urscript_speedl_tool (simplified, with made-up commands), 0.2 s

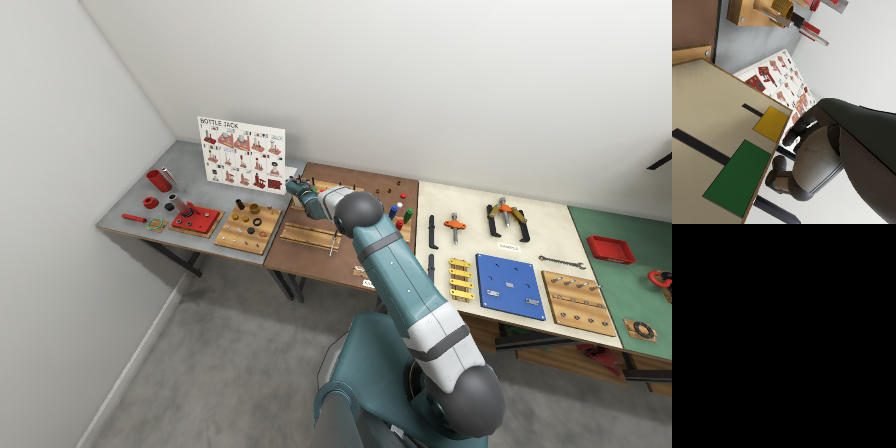R -152 705 678, 15 27 95, -99 -2 16, 8, tips 17 30 107, 18 63 108, 7 43 73. Base. Head 25 58. Camera 859, 0 84 54, 100 0 0

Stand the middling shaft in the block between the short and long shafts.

speedl(in_tool([-0.024, -0.004, -0.086, -0.06, 0.02, -0.02]), a=5)
rq_move(233)
set_thumb([0.000, 0.000, 0.000])
set_index([0.000, 0.000, 0.000])
set_middle([0.000, 0.000, 0.000])
set_base([0.000, 0.000, 0.00])
set_head([0.00, 0.00])
